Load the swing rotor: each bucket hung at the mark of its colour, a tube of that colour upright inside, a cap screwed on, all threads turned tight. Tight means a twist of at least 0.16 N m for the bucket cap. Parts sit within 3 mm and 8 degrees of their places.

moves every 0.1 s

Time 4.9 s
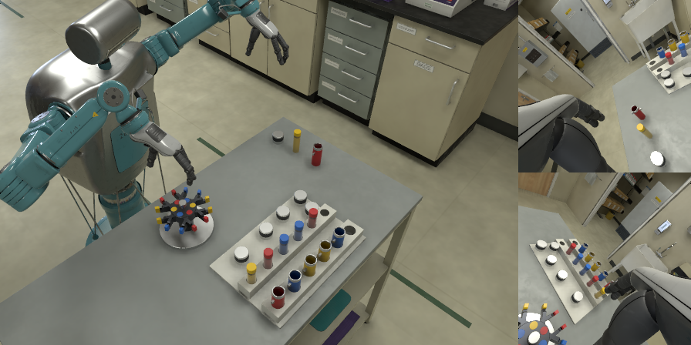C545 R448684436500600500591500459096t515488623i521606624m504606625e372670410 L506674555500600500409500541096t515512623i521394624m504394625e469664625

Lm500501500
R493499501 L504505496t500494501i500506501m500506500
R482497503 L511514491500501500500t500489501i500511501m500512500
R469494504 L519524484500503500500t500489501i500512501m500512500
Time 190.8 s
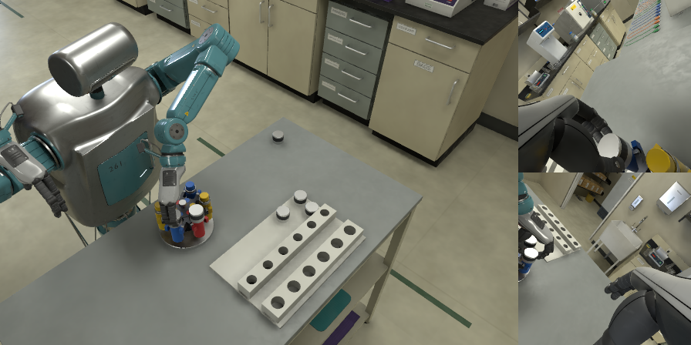C545 R385675405500600500583500443096t515488623i521606624m504606625e326674381 L445721432501600499501501600032t516477624i521430625m504430625e473646518

L501501499500538500500t501473492i500518495m500509497
L501501500500535501500
L500500499500531500500t498472491m501507497
L500500499500527500500t496473491
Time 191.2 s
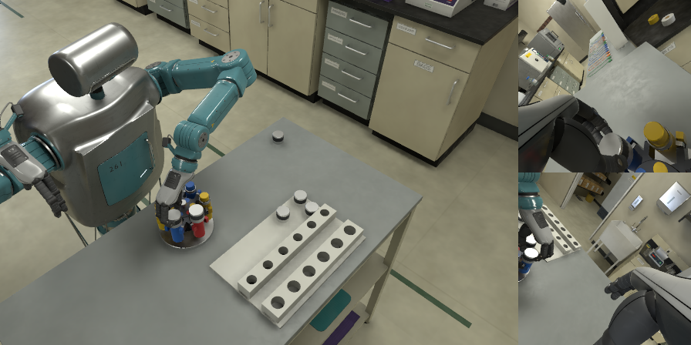C545 R386675406500600500583500443096t515488623i521606624m504606625e326674381 L445721432500600499547501588031t520477624i521430625m503432624e486665519

L499501499500522500500
L499501499500517500500t493473491m501506498
L498500500500510500500
Lt489474491i499519494
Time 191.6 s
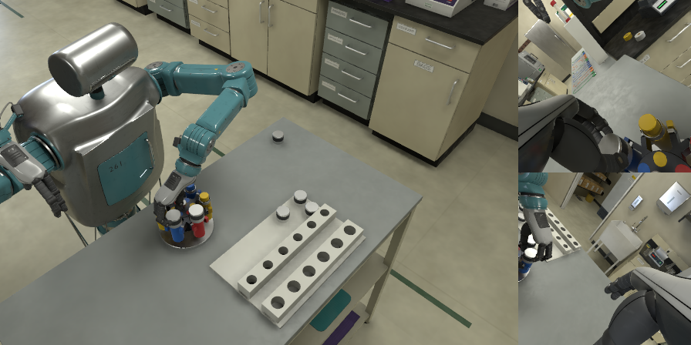C545 R385675406500600500582500443096t515488623i521606624m504606625e326674381 L445721432499600499563502578030t522476624i522431625m503431625e487673517

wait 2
Lt495487497i500509498m501504499
Lt501500500i501500500m500501500
Lt500501500i500499500m500499500
Lt500501500i500498500m500498500
Lt499501500i500498500m500497500
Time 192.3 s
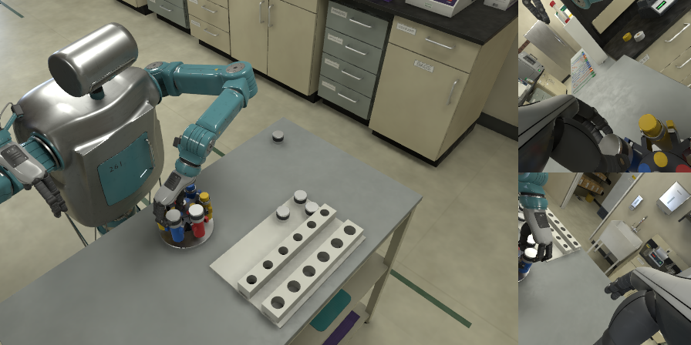C545 R385675405500600500582500443096t515488623i521606624m504606625e326674381 L445721432499600499563502577034t524478624i522429625m503429625e487673517

Lt499502500i500497500m500497500
Lt499503500i500497500m500497500
hold
L500500500
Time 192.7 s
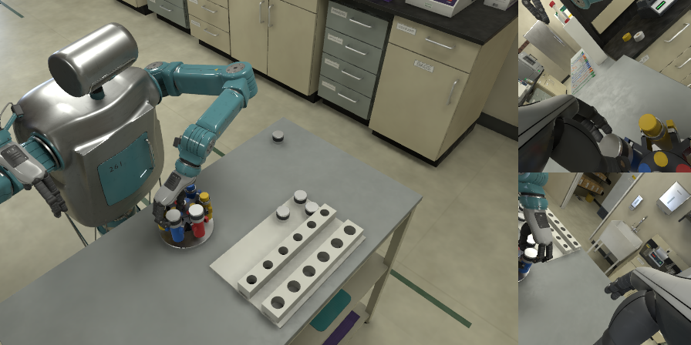C545 R385675405500600500582500443096t515488623i521606624m504606625e326674381 L445721432499600499564502577040t523481624i522426625m503426625e487673517

hold
L501494500500498500500
L503482501500495500500
L514478504500488500500t497503500i499496500m500497500e500481514
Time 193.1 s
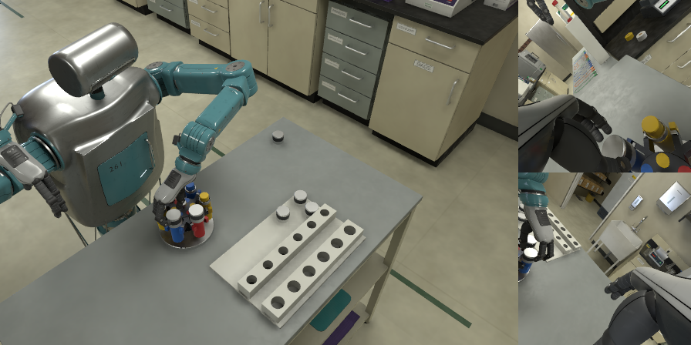C545 R386675405500600500582500443096t515488623i521606624m504606625e326674381 L446718432499600499561502579041t523481624i522426625m503426625e487671518

L531485510500480500500t495503500m501496500e505480526
L544494515500474500500t494503500e506483533
L550502517501472500500e506487534
L551507516501470500500e503487531
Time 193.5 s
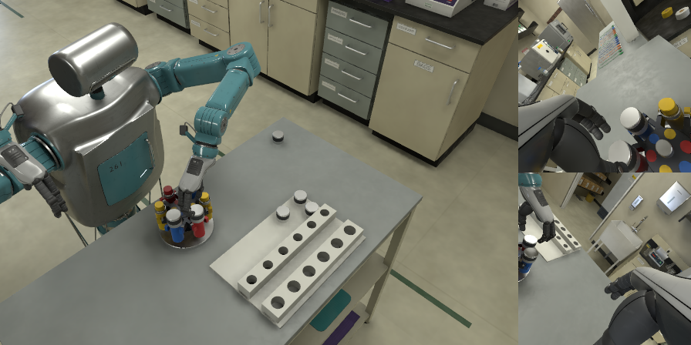C545 R386675405500600500582500443096t515488623i521606624m504606625e326674381 L462714438500600499530501595047t517484624i521422625m504422625e489664530

L550509517500470500500t499500500
L550512517500470499500t499500500
L551514516500470499500
L550515516501470500500
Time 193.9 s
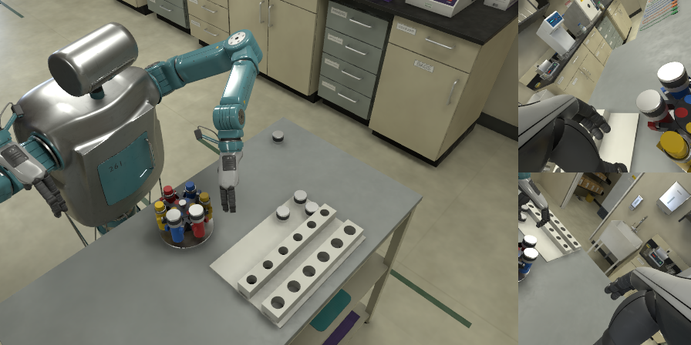C545 R386675405500600500582500443096t515488623i521606624m504606625e326674381 L484719445500600499486501599048t516485624i521422625m504422625e490660541

L549517516501470500500e499496509
L548519516501470500500
L547520515500470499500
L545522514500470499500
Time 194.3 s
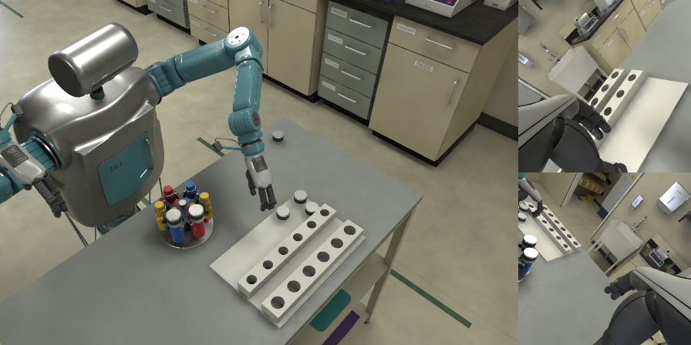C545 R385675405500600500582500443096t515488623i521606624m504606625e326674381 L505727452500600500445500583048t515485624i521422625m504422625e490661543

L541524513500472500500
L533525510500476500500e506516493
L522523507501482499500e506517494
L511517504501489499500e503510494
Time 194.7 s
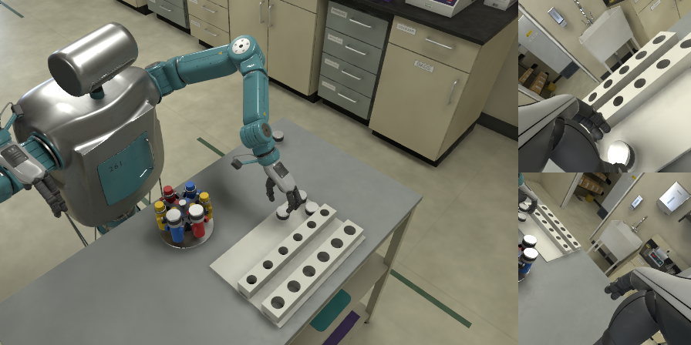C545 R386675405500600500582500443096t515488623i521606624m504606625e326674381 L519737456500600500419500559048t515485624i521422625m504422625e492666541

L503508501500495500500
hold
hold
hold
